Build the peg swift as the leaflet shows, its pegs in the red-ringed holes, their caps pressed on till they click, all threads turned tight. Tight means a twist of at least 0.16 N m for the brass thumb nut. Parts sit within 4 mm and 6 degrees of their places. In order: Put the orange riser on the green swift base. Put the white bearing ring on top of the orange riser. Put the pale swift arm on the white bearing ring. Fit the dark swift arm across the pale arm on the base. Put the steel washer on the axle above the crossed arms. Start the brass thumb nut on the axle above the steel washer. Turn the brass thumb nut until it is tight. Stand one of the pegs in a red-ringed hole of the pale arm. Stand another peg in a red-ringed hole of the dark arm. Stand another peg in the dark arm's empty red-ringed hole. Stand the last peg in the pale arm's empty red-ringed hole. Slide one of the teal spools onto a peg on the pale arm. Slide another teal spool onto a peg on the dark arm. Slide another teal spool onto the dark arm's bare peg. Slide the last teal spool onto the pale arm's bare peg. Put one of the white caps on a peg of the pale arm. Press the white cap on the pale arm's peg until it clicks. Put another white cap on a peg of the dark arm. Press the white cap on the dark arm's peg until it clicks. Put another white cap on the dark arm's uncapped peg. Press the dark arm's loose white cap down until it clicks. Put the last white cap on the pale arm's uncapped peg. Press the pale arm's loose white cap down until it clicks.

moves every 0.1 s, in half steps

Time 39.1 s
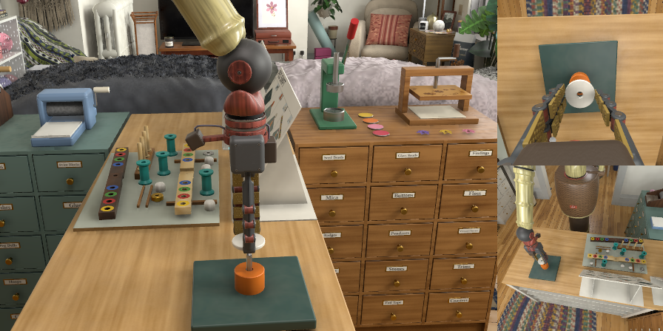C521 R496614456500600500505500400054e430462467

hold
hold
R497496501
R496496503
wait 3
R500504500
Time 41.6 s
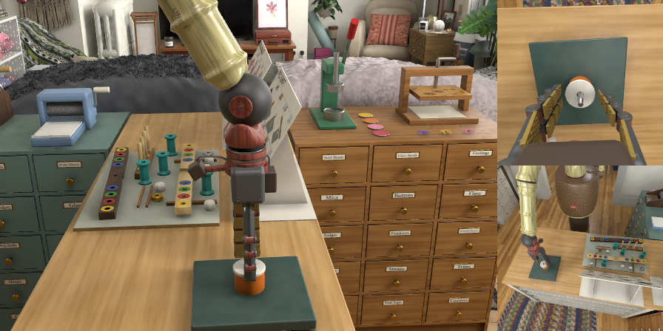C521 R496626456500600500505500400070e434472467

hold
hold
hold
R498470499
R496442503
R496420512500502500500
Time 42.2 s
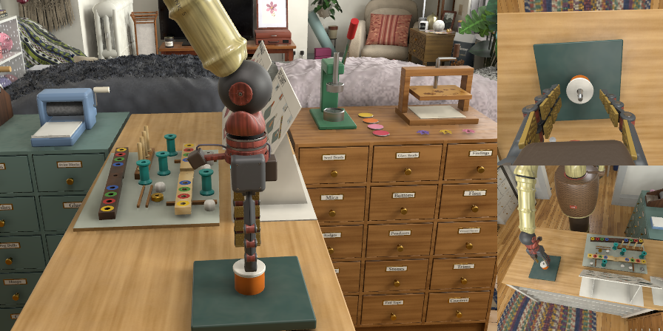C521 R497620456500600500505500400072e432468467

R486422529500506500500
R478434561500514500500
R470454590500522500480
R463476609499530502500
R461488612499534502500
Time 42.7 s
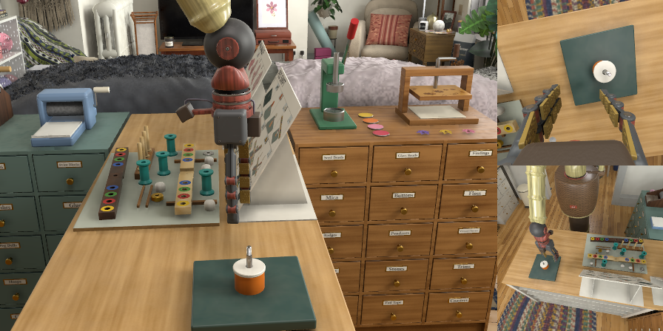C521 R491608472501600499491499400072e427454478

R462496611502536501500
R462500606502538501500
R463500596502540501500
R466500588502542501500
R469500583503542499500
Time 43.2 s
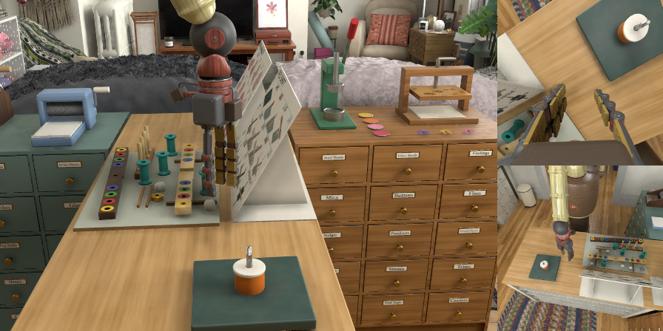C521 R482608501500600499454499411052e424450494

R471500579502542501500
R473500576502542501500
R473500576502540501500
R471500575502540501500
R471500575500540500500
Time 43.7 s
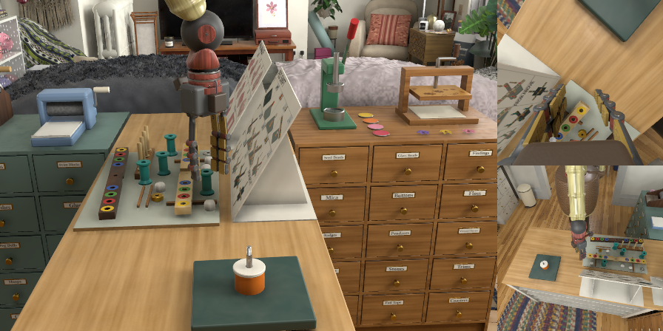C521 R475609521499600499426498433052e421450506

R470500577500542500500
R470500581502542501500
R470500586502542501500
R467500591502540501500
R464500598502540501500
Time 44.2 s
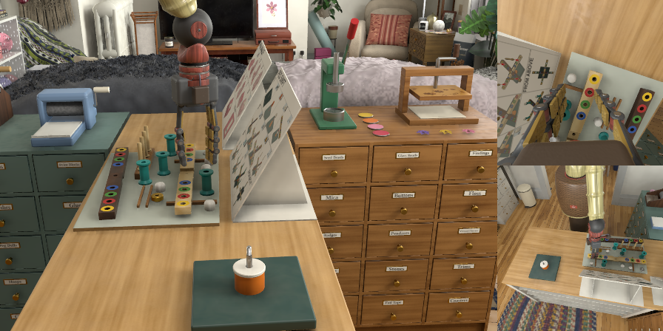C521 R468610543498600499407498464052e417451520

R462500606503538499500
R460502610501536498500
R461506608502532501500
R466520595502526501500
R473534576502520501500
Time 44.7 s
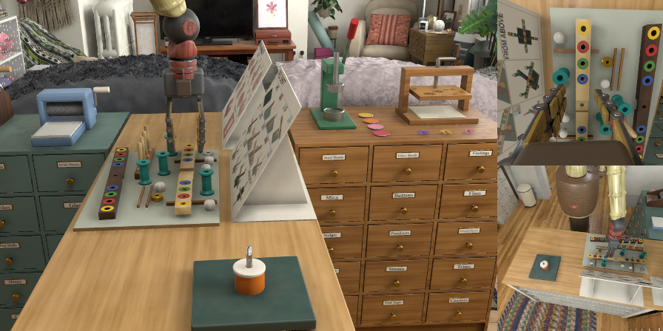C521 R459614570498600499400498491052e411455536

R483546543
R493544514
R497528496
R498508495
hold
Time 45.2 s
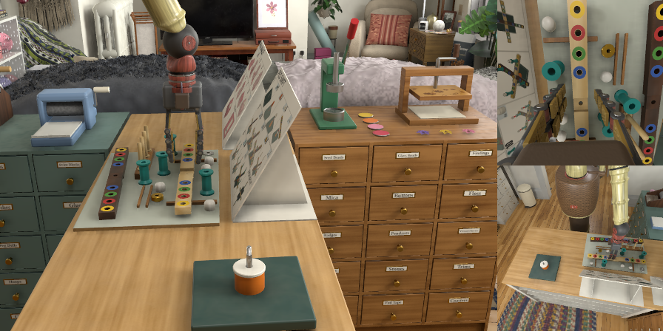C521 R458622574498600499400498494052e412463541

hold
hold
hold
hold
R500496496
hold
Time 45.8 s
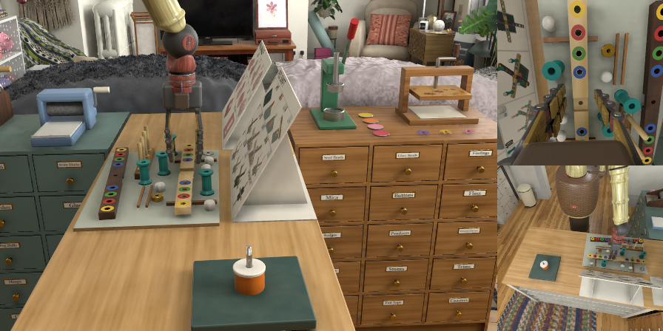C521 R458622574498600499400498493052e412463541

hold
hold
R496512498
R496526498
R496536498
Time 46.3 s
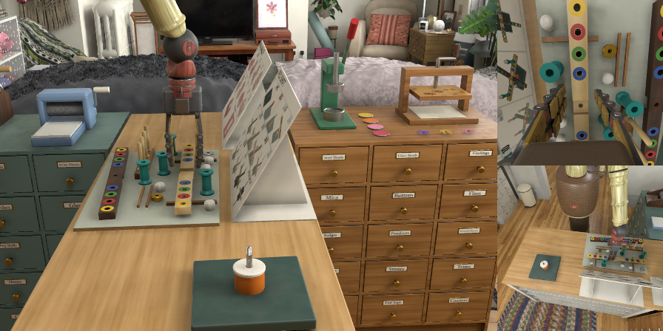C521 R458625573498600499400498493052e413465541

R498536499
R496536498
R496536496
R497530496
R497526496
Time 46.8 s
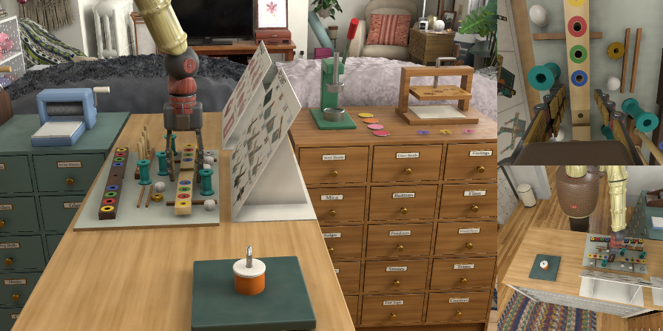C521 R457634573497600499400497493052e415473543

R498512499
R496504498
hold
R498496499502502501470
hold
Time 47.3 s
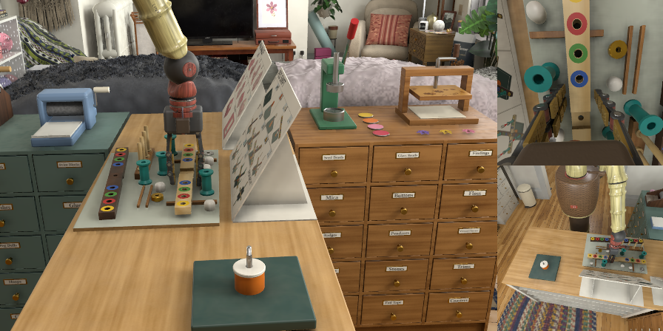C521 R457637573497600500400497494052e415475543

R499496497500500500500
hold
hold
hold
hold
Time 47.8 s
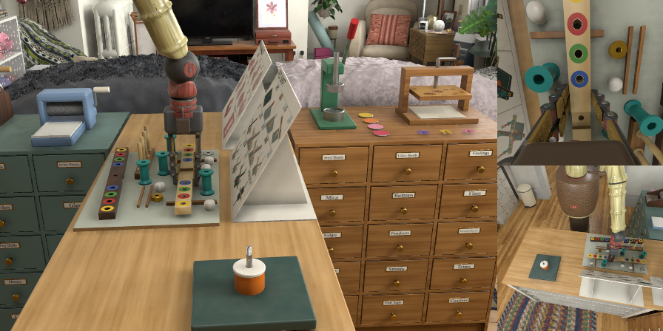C521 R457637573497600500400497494036e416475543

hold
hold
hold
hold
hold
R498470499
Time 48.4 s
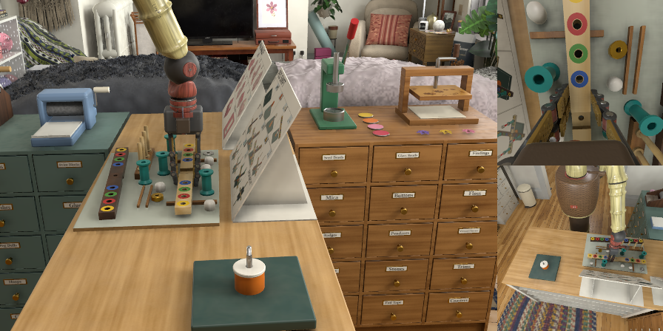C521 R457637573497600500400497494035e415475543

R498442499
R500408500
R496396494
R505398478
R511418456
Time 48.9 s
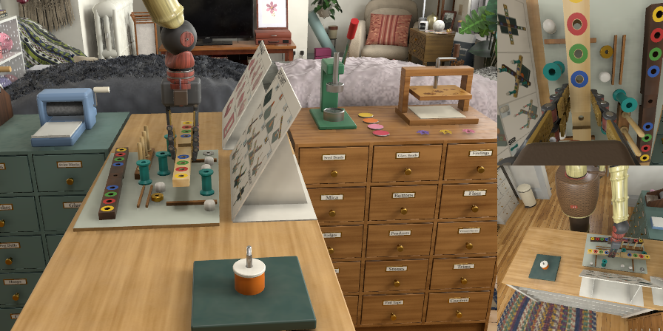C521 R458617572498600500400498494035e411458539

R523440429
R529458407
R532472393
R532482388
R532488388
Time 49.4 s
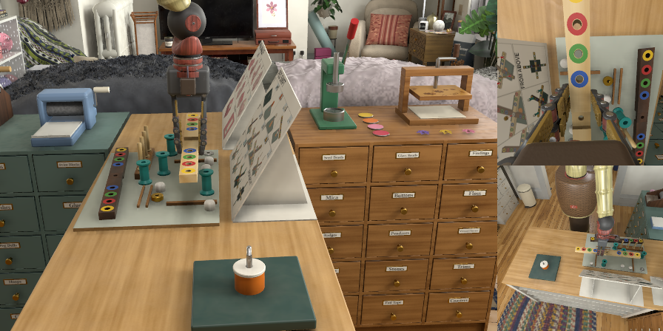C521 R464608552497600500400497494035e414449524

R533492391
R533494391499500497500
R532494388
R532494388
R532494388
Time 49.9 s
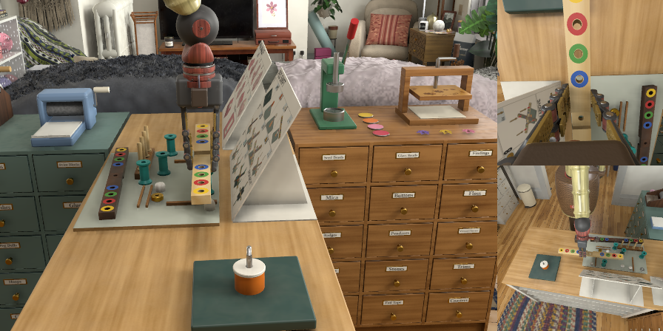C521 R472607525498600500400498494035e419448507

R534494389
R532494388
R534494389499500497500
R532494388
R534492389
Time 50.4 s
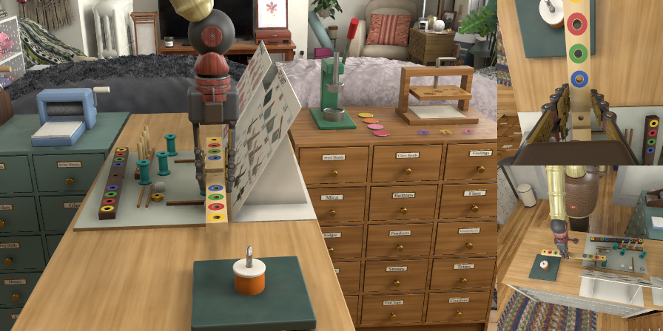C521 R482607494499600500400499493035e423449490

R534492389
R534492389
R534494389
R532494388499500497500
R531496390
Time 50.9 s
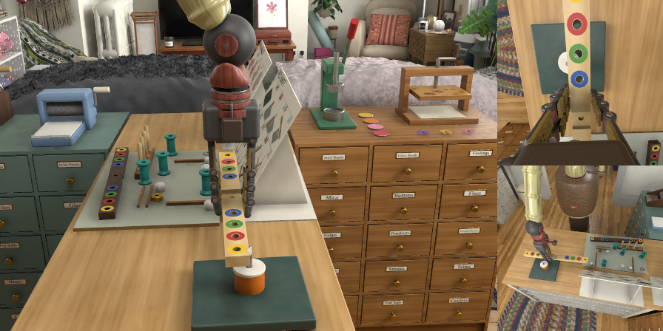C521 R491606466499600500400499493035e426453473

R532502393
R530512401
R521522428
R512528459
R503520486
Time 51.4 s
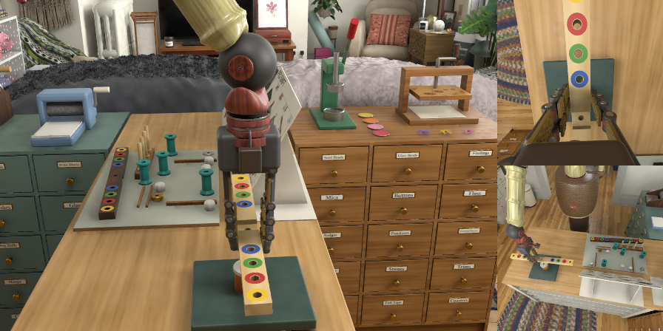C521 R497611445499600501400499493035e429462461

hold
hold
hold
hold
hold
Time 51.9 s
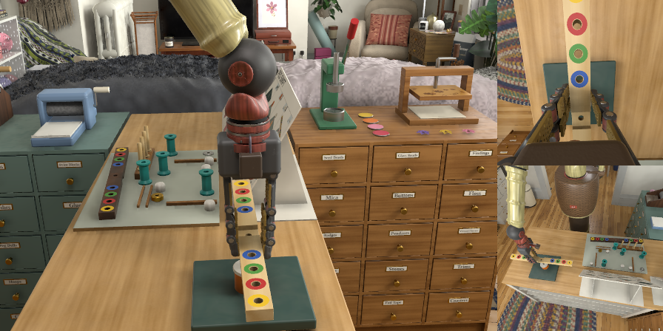C521 R497612444500600500400500493035e429462461

hold
R498496504
R497496505
hold
hold
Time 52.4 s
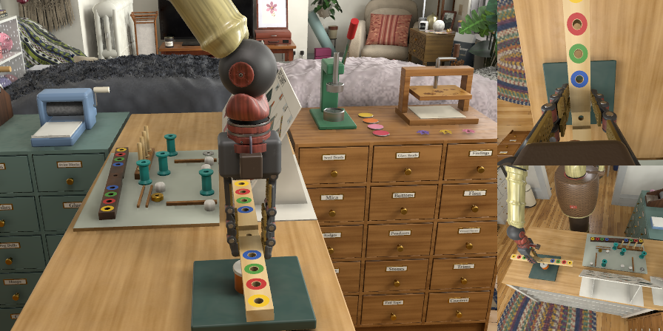C521 R498612445500600500400500493035e429463461

hold
R498508499
R498520499
R497526501
R499520502501498498500
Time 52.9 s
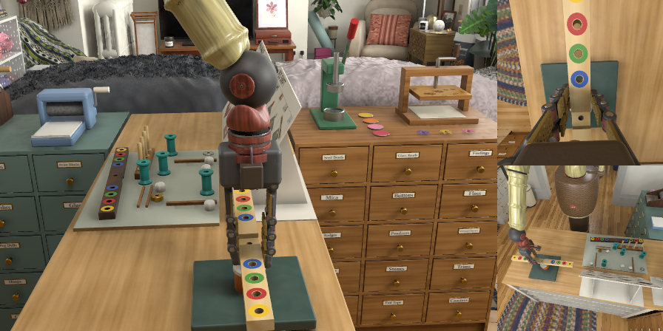C521 R498616444500600500400500493035e431466461

R497512501
hold
R497494501
hold
hold
hold
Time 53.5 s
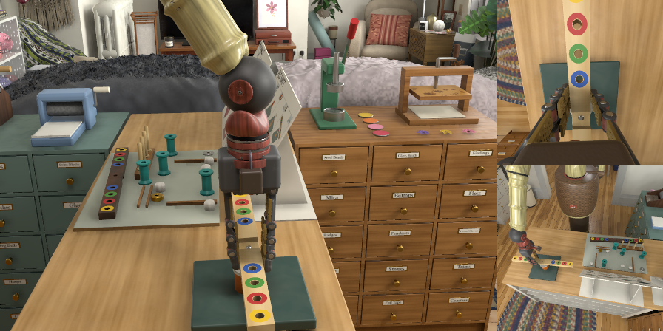C521 R497618444500600500400500493035e431467461

R497498501499502502500
R498502499
R497502501
R499500502498500499500
R499498502
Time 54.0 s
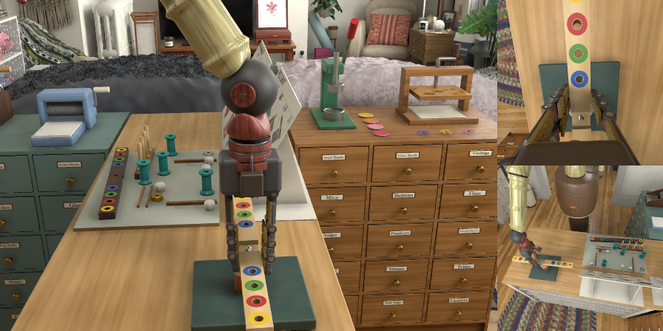C521 R498619444499600499400499494035e431468461

R497498501
R497498501
R497498501
R497498501
hold
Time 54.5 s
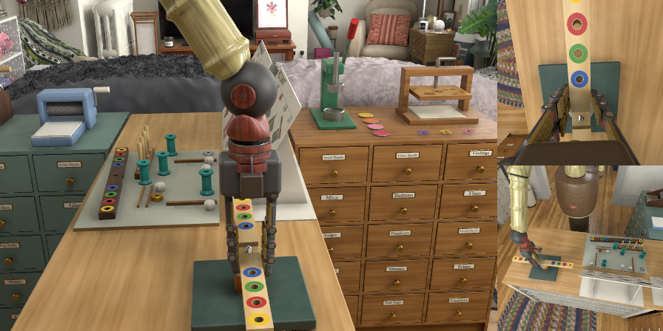C521 R498620444499600499400499493035e432469461

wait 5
R497494501
hold
hold
hold
R497500501503500499500
R496506503504500500500
R497514501504500500500
R497516501
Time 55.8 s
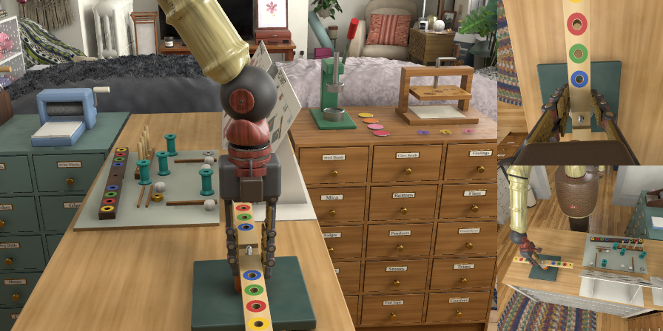C521 R497622444499600501400499494035e432470460

R497514501
R497508501
hold
hold
hold
R496496503500500500517
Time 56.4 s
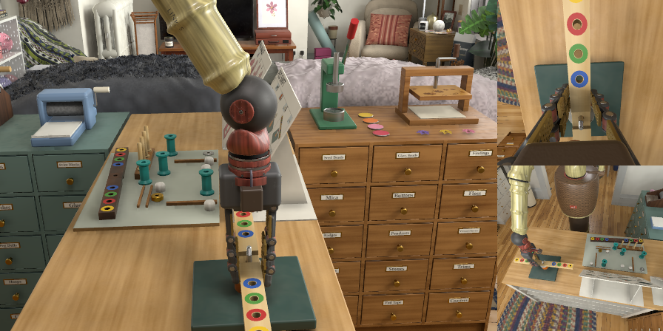C521 R497625444500600501400500494035e432473460

hold
hold
hold
hold
hold
